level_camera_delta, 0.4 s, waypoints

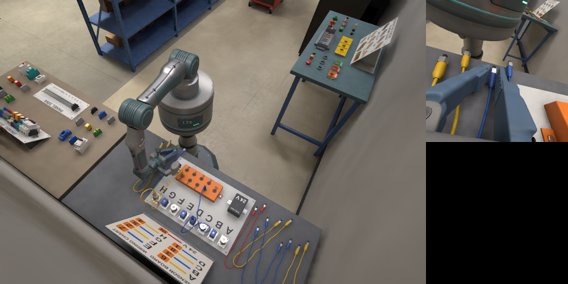R -161 1235 729, 54 43 72, 81 -5 -58, 12. Base. Camera 1254, 4 84 55, 100 -5 0

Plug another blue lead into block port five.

R499490501500500501488 B500500500
